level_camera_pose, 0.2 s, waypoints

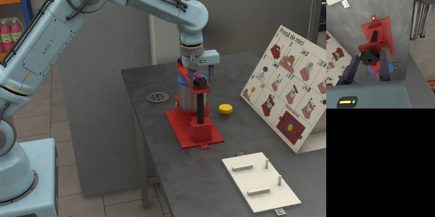R 61 528 1145, 1 100 0, -98 0 -19, 50. Base. Camera 736, -3 47 88, 100 5 0
R515632536501600500402500481050 B500500500

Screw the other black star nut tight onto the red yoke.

R518632533500600500441500419050
